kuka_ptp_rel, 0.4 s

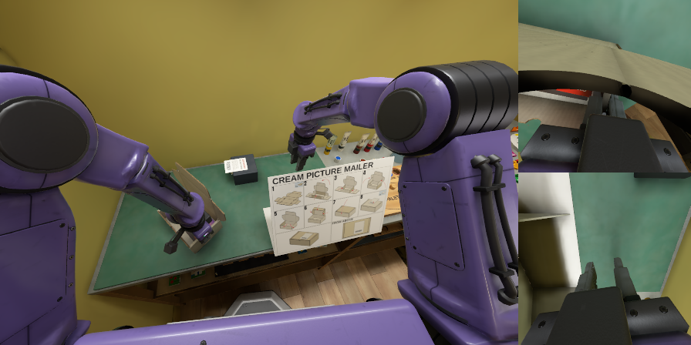R joints 137 -5 4 85 18 -61 -87, 570 -194 1021, 1 0 -100, 95 31 1, 30. L joints 144 -10 12 130 5 -15 -26, 360 167 906, 1 1 -100, -71 -70 -1, 13. Torso joints 806. Base. Head -5 50. Camera 127 -7 1517, 64 -6 -77, -9 -100 0

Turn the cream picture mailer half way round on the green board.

R: PTP_REL {A1 -0.02, A2 -0.02, A3 0.01, A4 -0.16, A5 0.05, A6 -0.20, A7 0.09}
L: PTP_REL {A1 -1.74, A2 -5.53, A3 -0.90, A4 -7.87, A5 13.50, A6 -6.97, A7 23.35}
L: GRIP(3.2)
SET_torso({t1 -0.8})
